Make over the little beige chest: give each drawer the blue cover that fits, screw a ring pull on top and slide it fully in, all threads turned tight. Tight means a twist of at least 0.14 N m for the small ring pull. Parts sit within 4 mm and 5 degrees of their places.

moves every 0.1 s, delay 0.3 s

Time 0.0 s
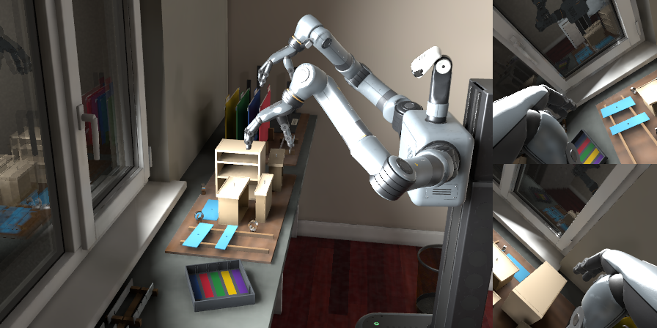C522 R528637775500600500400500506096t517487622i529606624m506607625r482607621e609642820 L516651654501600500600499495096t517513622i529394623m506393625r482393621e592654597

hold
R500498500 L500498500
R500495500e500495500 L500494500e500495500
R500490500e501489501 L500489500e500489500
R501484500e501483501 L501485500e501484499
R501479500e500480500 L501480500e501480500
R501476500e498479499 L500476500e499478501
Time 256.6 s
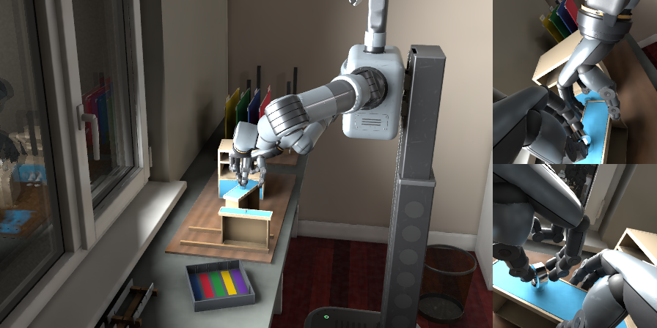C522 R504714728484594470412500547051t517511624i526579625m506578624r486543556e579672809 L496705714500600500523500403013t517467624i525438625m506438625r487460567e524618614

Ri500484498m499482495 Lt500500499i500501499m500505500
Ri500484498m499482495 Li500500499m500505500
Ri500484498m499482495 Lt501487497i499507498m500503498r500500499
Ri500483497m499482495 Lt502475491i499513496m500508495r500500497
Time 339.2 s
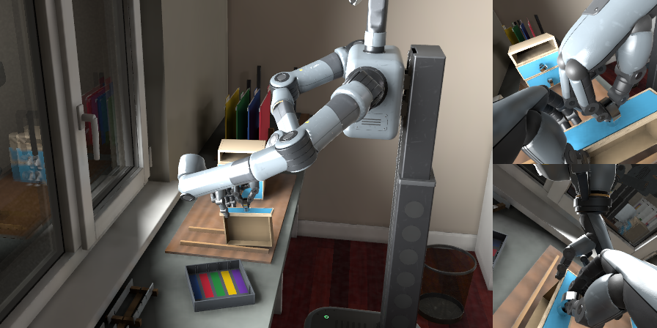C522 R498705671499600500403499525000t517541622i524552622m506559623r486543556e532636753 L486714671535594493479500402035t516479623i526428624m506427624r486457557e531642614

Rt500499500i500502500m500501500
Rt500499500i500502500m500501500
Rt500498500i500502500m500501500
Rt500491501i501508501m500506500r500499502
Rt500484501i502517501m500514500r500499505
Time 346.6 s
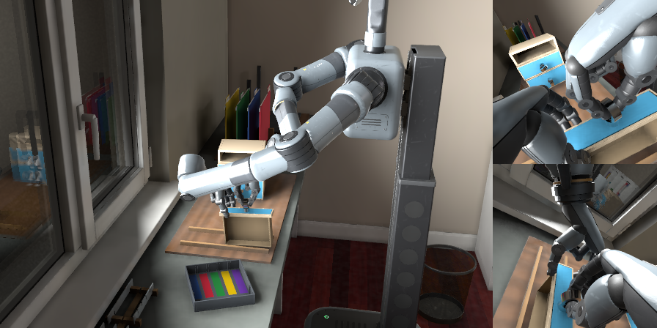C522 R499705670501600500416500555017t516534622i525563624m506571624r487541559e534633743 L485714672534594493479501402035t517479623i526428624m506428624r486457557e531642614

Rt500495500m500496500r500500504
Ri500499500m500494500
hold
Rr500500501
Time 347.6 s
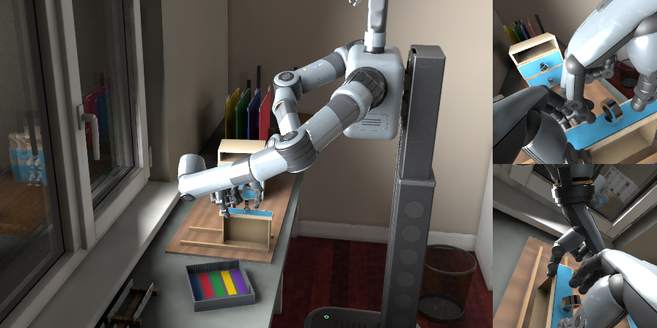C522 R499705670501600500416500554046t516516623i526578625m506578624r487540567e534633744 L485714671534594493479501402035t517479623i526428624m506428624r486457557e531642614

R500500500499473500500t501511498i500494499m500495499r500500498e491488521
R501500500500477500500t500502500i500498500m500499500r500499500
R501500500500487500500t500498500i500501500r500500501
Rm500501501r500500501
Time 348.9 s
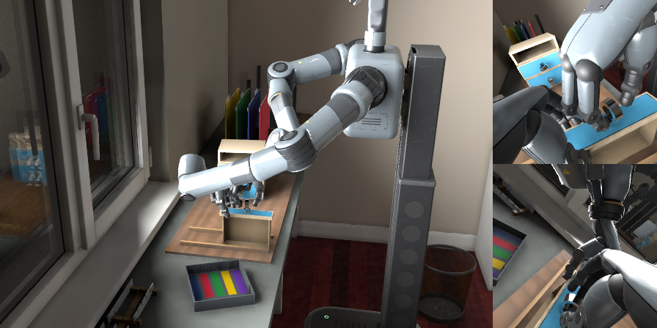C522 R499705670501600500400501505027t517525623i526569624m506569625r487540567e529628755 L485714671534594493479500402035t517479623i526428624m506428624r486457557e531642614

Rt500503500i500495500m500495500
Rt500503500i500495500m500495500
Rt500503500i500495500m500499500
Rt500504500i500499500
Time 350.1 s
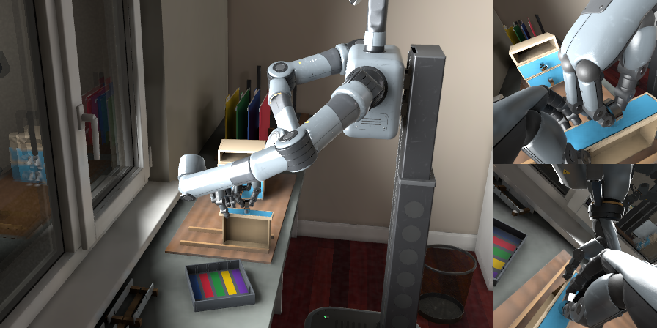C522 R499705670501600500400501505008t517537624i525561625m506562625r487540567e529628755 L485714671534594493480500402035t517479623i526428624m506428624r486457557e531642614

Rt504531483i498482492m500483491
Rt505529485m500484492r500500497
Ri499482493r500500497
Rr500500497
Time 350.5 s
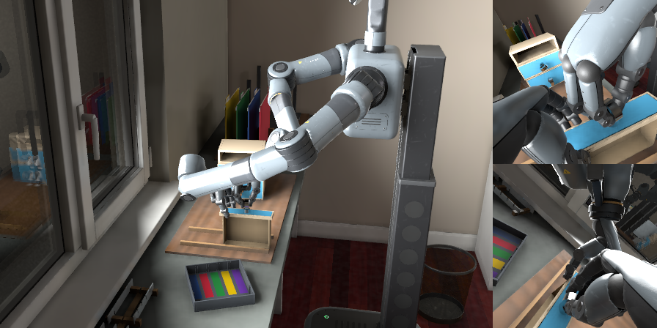C522 R499705670500600500400500505002t516542623i525560624m506560624r487540564e529628755 L485714672534594493479501402035t517479623i526428624m506428624r486457557e531642614

Rr500500497
hold
Rr500501497
R501499501500505499500
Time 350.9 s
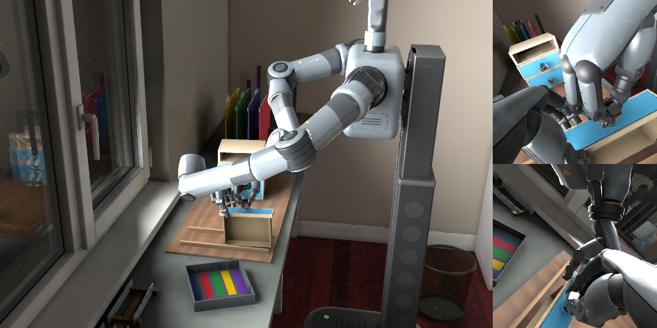C522 R499705670500600500400500505000t516543622i525560624m506559623r487540561e529628755 L485714672534594493479500402035t517479623i526428624m506428624r486457557e531642614

R501499501500510498500
R501500500500512498500r500501498
R501500500500512499500
R502500500500509499500
R501500501500506499500
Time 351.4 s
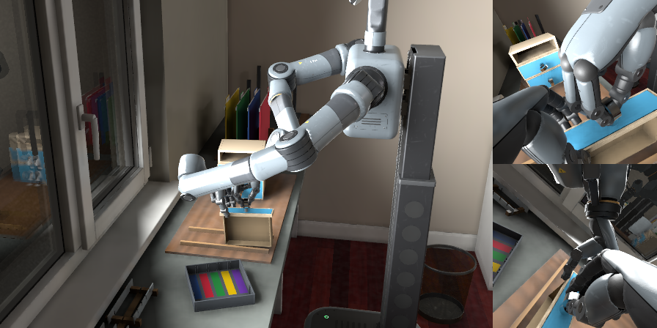C522 R499705670500600500401500514001t515542622i525559624m506560624r487541558e530629753 L486714672535594493479500402035t517479623i526428624m506428624r486457557e531642614

R502500500500505499500t507526487i499486494m500482492r500501500
R502499499500504499500
R502499499500504498500e500497496
R502499499500505498500i499488495m500480490
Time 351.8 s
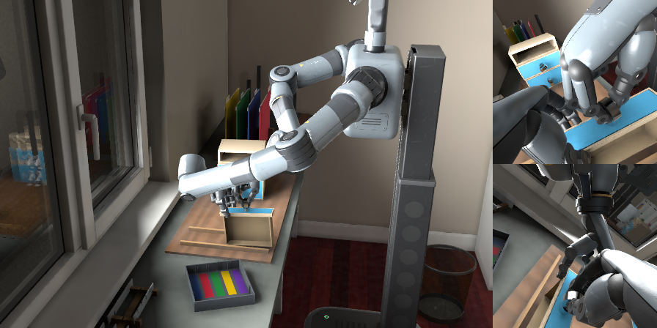C522 R499705670500600500403500525000t516544622i524556623m506561624r487542556e531630751 L486714671535594493479500402035t516479623i526428624m506428624r486457557e531642614

R501499499500508499500
R501499500499510499500
R500500500500497500500i499491496 L500500500500500500500t506464488i499519495m500520492
Rt506524488i499490496m500480490
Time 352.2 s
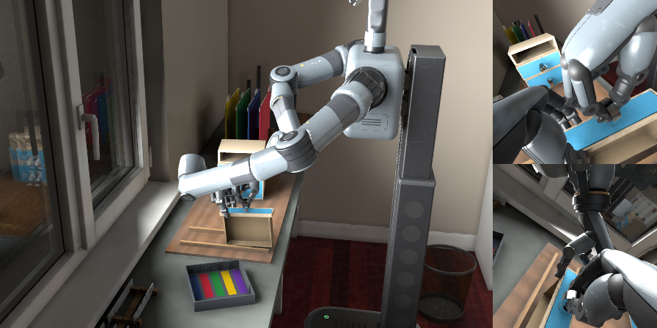C522 R499705670500600500405500530000t517544622i524554623m506562625r486543556e531630749 L486714671535594493479500402035t516479623i526428624m506428625r486457557e531642614

L500500501
hold
R501500500500501499500
R501500500500502499500 Lt507463488i499518495
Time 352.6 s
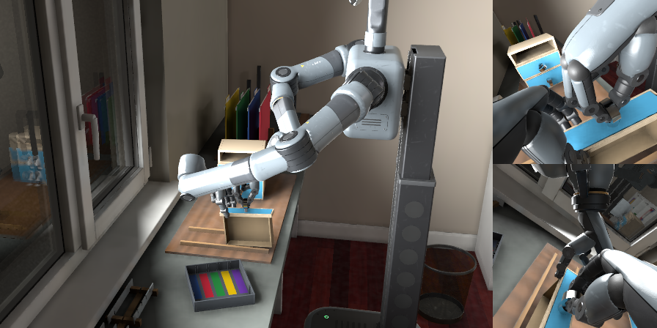C522 R499705670499600501405499530000t517544622i524554623m506561625r486543556e531630749 L486714671535593493478500402035t516479623i526428624m506428625r486457557e531642614

R501499500499506499500
R501498500499511498500
R501499500500512498500
R500500500500496501500 L500500500500500500500
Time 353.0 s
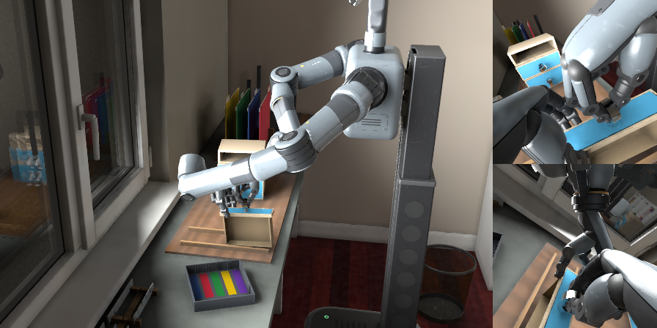C522 R499705670499600501405499531000t517543622i524554623m506561625r486543556e531631749 L486714671535593493478500402035t516479623i526428624m506428625r486457557e531642614

hold
hold
hold
hold
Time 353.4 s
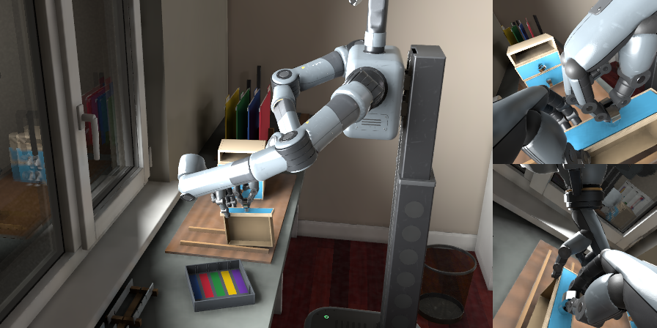C522 R499705670499600500407499538000t517543622i524553623m506561625r486543556e532632747 L486714671535593493478500402035t516480624i526428624m506428625r486457557e531642614

Rt503514495i500495498m500489495
Rt500501500i500499500m500499500
Rt500499500i500501500m500501500
Rt500498500i500502500m500501500
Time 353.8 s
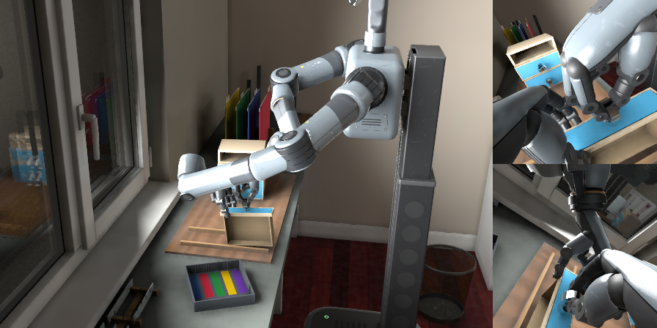C522 R499705670499600500406499535000t517543622i524554623m506561625r486543556e532631748 L486714671535593492478500402035t516480624i526428624m506428625r486457557e531642614

Rt500498500i500502500m500502500
Rt501498500i500503500m500502500
Rt501488500i501510500m500507499r500499503
Rt501479500i502519501m500512499r500498506
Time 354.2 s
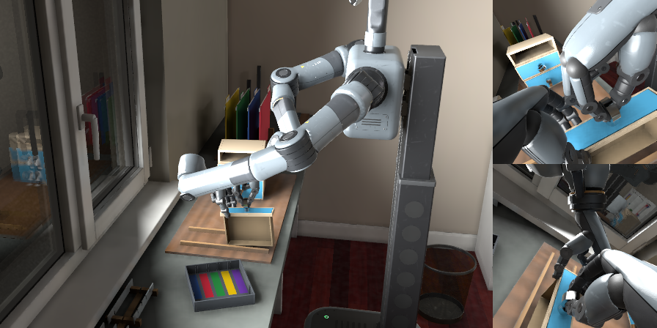C522 R499705670499600500406499535002t516541622i524555623m506563625r486543556e532631748 L486714671535593492478500402035t517480624i526428624m506429624r486457557e531642614

Rt501472499i502520501m500515499r500497507
Rt500481500i501512501m500510500r500499506
Rt500493500m500503500r500500504
Rt499502501r500500503 Lt504462487i499518495m499518493
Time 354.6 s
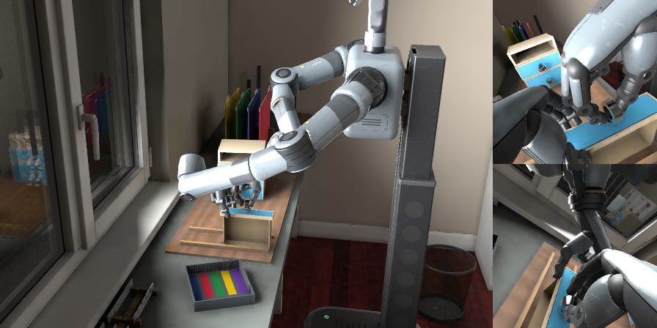C522 R499705670499600500406499535029t517525623i526570624m506572624r487541561e532632748 L486714671535593493478500402035t518480624i526428624m506429624r486457557e531642614

hold
hold
hold
R501500500
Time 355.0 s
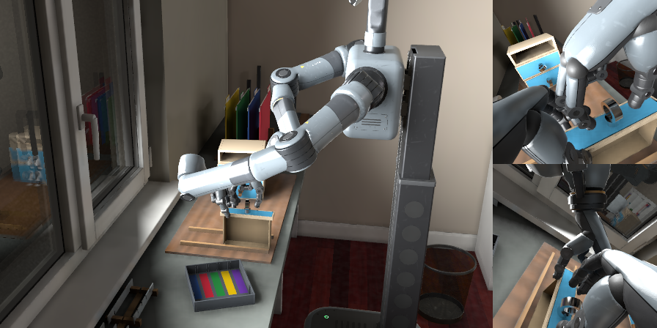C522 R499705670499600500406499535047t517514623i526578624m506578624r487540566e532632748 L486714671535593493478500402035t518480624i526428624m506429624r486457557e531642614

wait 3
R501499500500494499500t500505500i500495500m500496500
R502499499500487499500
R502499499500485499500i500495500m500495500
R501500500500487499500t500504500i500496500m500496500
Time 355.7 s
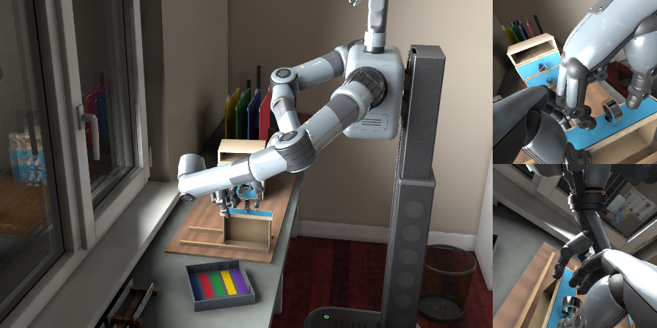C522 R499705670499600500406500534045t517516623i526577624m506578624r487540567e532631749 L486714671535593493478500402035t518480624i526428624m506429624r486457557e531642614

R500500500500492500500t500504500i500496500m500496500
Rt500504500i500496500m500496500
Rt500504500i500496500m500496500
Rt500504500i500496500m500496500 Lt503462487i499518495
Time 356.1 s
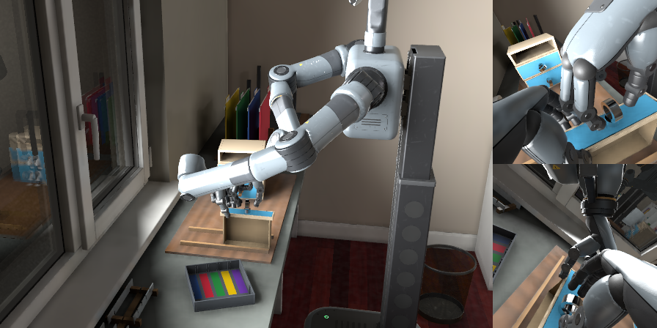C522 R499705670501600500401501515034t517521624i526571624m506572624r487540567e530630753 L486714672535593493478500402035t518480624i526428624m506429624r486457557e531642614

Rt500504500i500496500m500496500
Rt500504500i500496500m500496500
Rt500504500i500496500m500496500
Rt500504500i500496500m500496500
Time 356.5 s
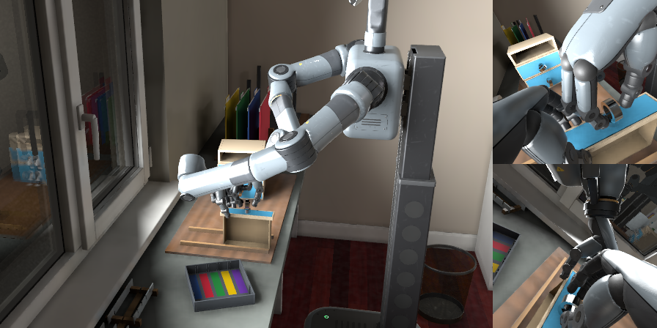C522 R499705670501600500401501514025t517525624i525567624m506568624r487540567e530629753 L486714671535593493478500402035t517480624i526428624m506429624r486457557e531642614

Rt500504500i500496500m500496500
Rt500504500i500496500m500496500
Rt500505500i500495500m500495500
Rt500505500i500501500m500495500
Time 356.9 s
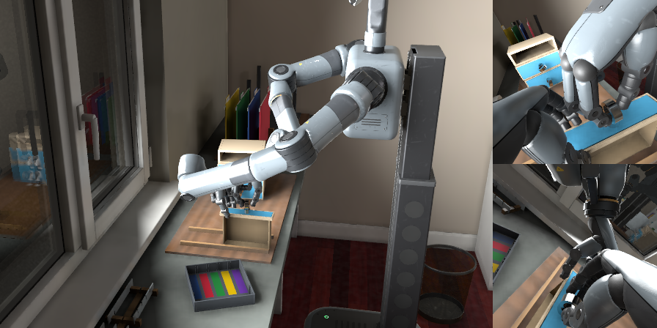C522 R499705670501600500401501514016t517530624i525562624m506563624r487540567e530629753 L486714671535593493478500402035t517480624i526428624m506429624r486457557e531642614

Rt500505500i500501500m500501500
Rt501506498i500495498m500497498
R501500500t502518493i499488496m500490495r500500497
Rt504528487i499482494m500483492
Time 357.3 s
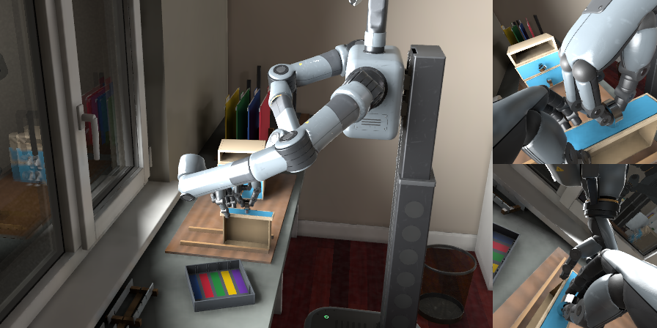C522 R499705670500600500401500514008t517535624i525560625m506559625r487540567e530629753 L486714672535593493478500402035t517480624i526428624m506429624r486457557e531642614

Rt504530485i499482493m500483491r500500497
Rm500484492r500500497
Rt503527487r500500497
Rt503525488m500484492r500500497
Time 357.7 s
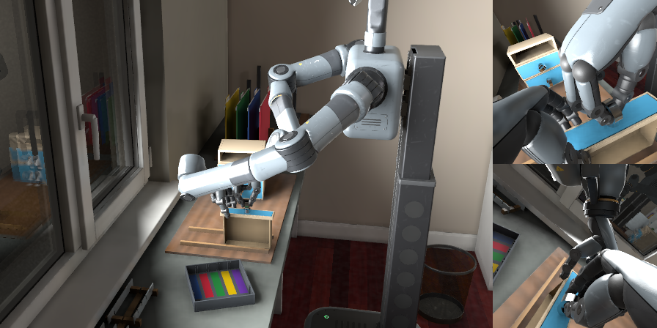C522 R499705670500600500401500514001t517540622i524556624m506558624r487540564e530630753 L486714671535593493478500402035t517480624i526428624m506429624r486457557e531642614

R502499498500501499500i499487494r500500497e500497497
R502499498500508499500e502499492
R502499498499515499500r500501498
R502499498499518499500
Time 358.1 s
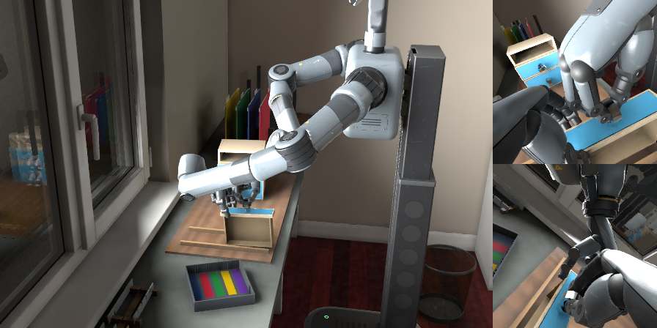C522 R499705670500600501401500515000t518541622i524554623m506558624r487540560e530629753 L486714671535593492478500402035t516480624i526429624m506429624r486457557e531642614

R502499499500519499500i499489495m500482490r500501498
R502499499500520499500
R502499499499519499500
R502499499499512499500t505522489i499489495m500479489r500502499
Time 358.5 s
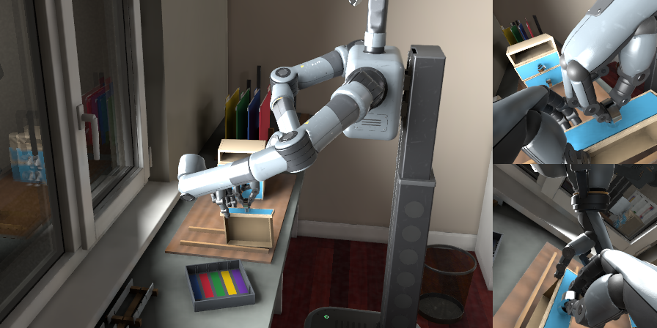C522 R499705670500600501408500539000t516542621i524552623m506560625r487541558e532632747 L486714671535593492478500403035t516480624i526428624m506428624r486457557e531642614

hold
hold
Lt507462487i499517495
R501498499500499500500t503516493i499492497m500484492
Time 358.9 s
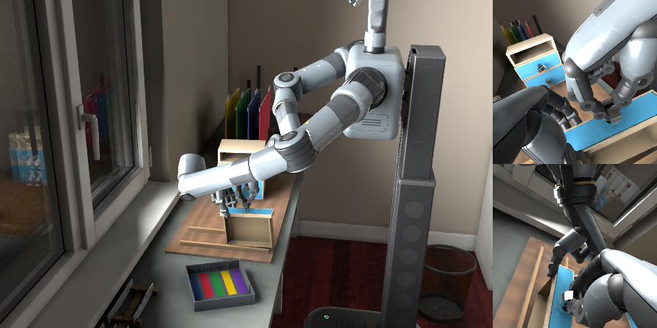C522 R499705670501600500416500554000t517543621i524552622m506560625r486543556e535634743 L486714671535593492478500403035t515480624i526429624m506428624r486457557e531642614

R501498499500494500500t501505498i500497499m500494498 L500499501
R501499499500488500500t500499500i500501500m500501500e494491509
R501499499500485500500t500499500m500501500
R501498499500484500500t500499500i500502500m500501499 L500500502500499500500
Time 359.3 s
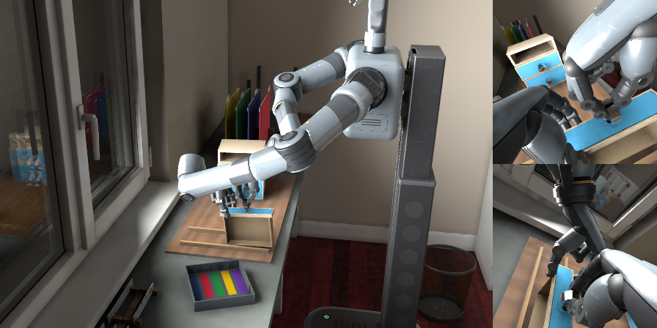C522 R499705670501600500414500551000t517543621i524552623m506560626r486543556e534634744 L486714671535593493478501402035t516480624i526429624m506428624r486457557e531642614

R501498500499484500500t500498500i500502500m500501499 L500500501500496500500
R501498501499484500500t500493500i501506500m500504499r500499502 L500500499500493500500
R500498501500485500500t500488501i501511500m500506498r500498505 L500499499500492500500
R500499501500485500500t500488502i501512501m500504499r500497506 L501500499500492500500
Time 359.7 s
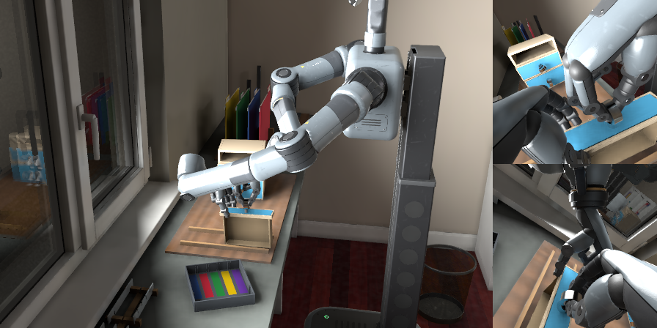C522 R499705670500600500405500530004t516540622i524556623m506564626r486543556e531631749 L486714671535593494480501402035t516480624i526429624m506428624r486457557e532642613

R500500502500485500500t501491502m500501500r500498507 L501500498500492500500
R501500502500485500500t500496501i500502501m500499500r500499505 L500499498500492500500
R501500502500485500500t500499500r500500504 L500499498500492500500
R501500502500486499500m500499500e497492512 L501499498500492500500
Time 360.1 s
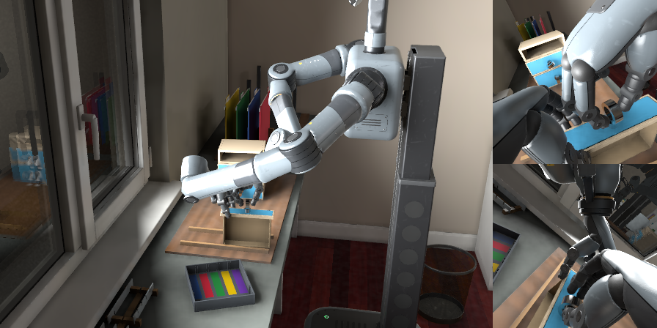C522 R500705670500600500400500507025t517527623i525568624m506569624r487540563e529628755 L486714671535593498492501400035t517480624i526429624m506429624r486457557e535641610

R501500502500491500500 L501500498500492500500
R500500502 L501501498500493500500
L501501499500496500500
R500499501
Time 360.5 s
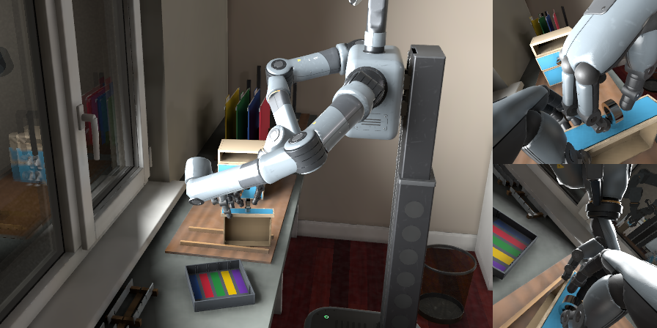C522 R500705671500600501401500488025t517526623i525567624m506567624r487540566e528625760 L486714670535594501504500400035t517480624i526428624m506429624r486457557e538640607

hold
hold
hold
hold
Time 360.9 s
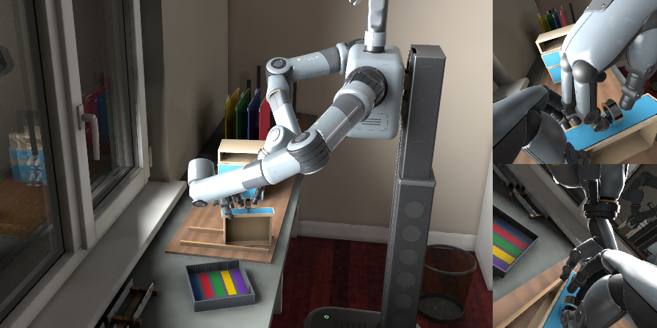C522 R500705671500600501401500488024t517526623i525567624m506567624r487540566e528625760 L486714669535594503508500400035t517480624i526428624m506429624r486457557e539640606

R500500499t500504500i500496500m500495500
hold
R501500499i500495500m500495500
Rt500503500i500495500m500495500
Rt500503500i500495500m500495500
Rt500503500i500495500m500495500
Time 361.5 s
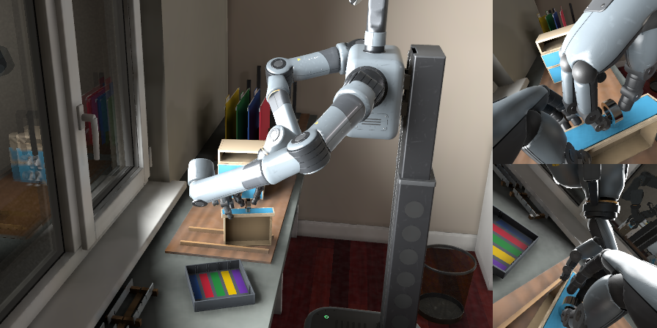C522 R500705671500600501401500488017t517530623i525564625m506563625r487540566e528626760 L486714669535594503507500400035t517480624i526428624m506429624r486457557e539640606

Rt500503500i500495500m500495500
Rt500504500i500499500m500499500
Rt501507498i500496498m500497498
Rt502519493i499491496m500491495r500500497
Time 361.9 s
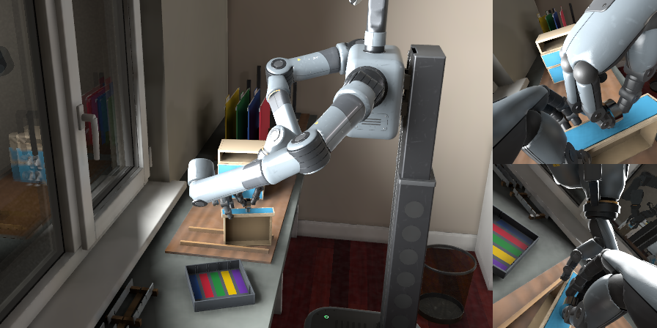C522 R500705671500600501401500488009t517532623i525559625m506558625r487540566e528626760 L486714670535594503507500400035t517480624i526428624m506429624r486457557e539640606

Rt504529487i499484493m500485492
Rt503522491i499488495m500489494r500500497
Rt505521491i499487495m500489494r500500497
Rt506524489i499486494m500488494r500500497
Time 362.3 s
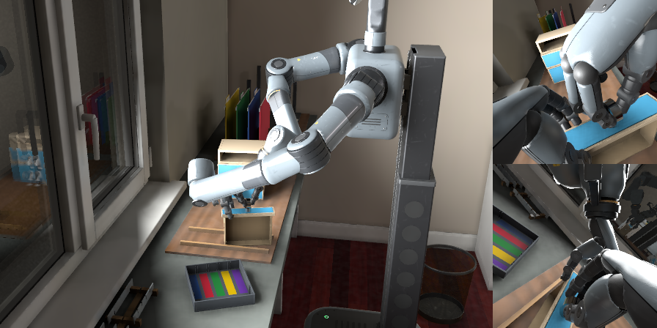C522 R500705671500600501401500488003t515536622i524557624m506555624r487540564e528626760 L486714670535594503507500400035t517480624i526428624m506429624r486457557e539640606

Rt507527487i499484493m500487493r500500497
Rr500500497
Rt507526488 L499499500500499500500
Rr500501498
